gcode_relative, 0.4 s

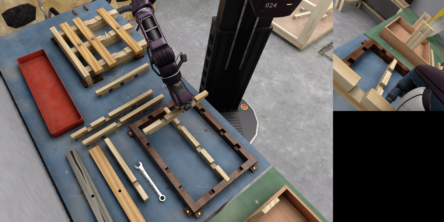R 336 -334 147, -3 5 -100, 87 50 0, 5, tips 13 28 104, 13 53 105, 5 37 53, -9 36 47, -19 35 43. Base. Camera 827 -447 875, -55 5 -84, 9 100 1

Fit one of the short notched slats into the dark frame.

G91 G1 X0.1 Y1.4 Z-22.2 A-0.6 B-1.4 C0.5 S0.0
